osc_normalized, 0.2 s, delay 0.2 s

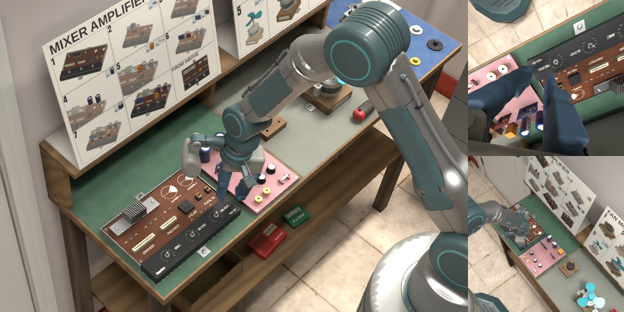R 542 41 56, 7 8 -99, 70 71 11, 25. Base. Camera -42 876 1429, 36 -52 -77, -76 -64 8

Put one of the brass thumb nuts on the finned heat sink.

[-0.072, -0.105, -0.053, 0.011, -0.030, -0.194, 0.45, 0.000, 0.000, 0.000]
